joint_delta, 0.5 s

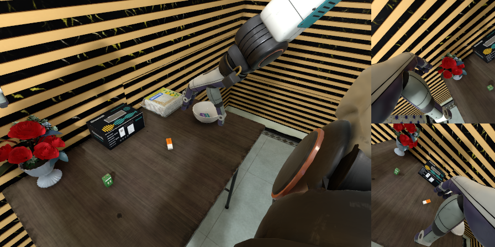R joints 13 146 -50 137 49 1 74, 310 -427 314, 0 0 -100, 100 0 0, 93, tips 15 -10 122, 21 103 119, 4 105 123, -13 105 119, -28 101 98. L joints 106 8 -79 89 67 -97 77, 534 -100 453, 0 0 -100, -100 0 0, 93, tips 15 10 122, 21 -103 119, 4 -105 123, -13 -106 119, -28 -102 98. Torso joints 434. Camera 94 -69 605, 47 -63 -62, -80 -60 0

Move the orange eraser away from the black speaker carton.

R501513497501560513443500 L460488561503450450479500 T479
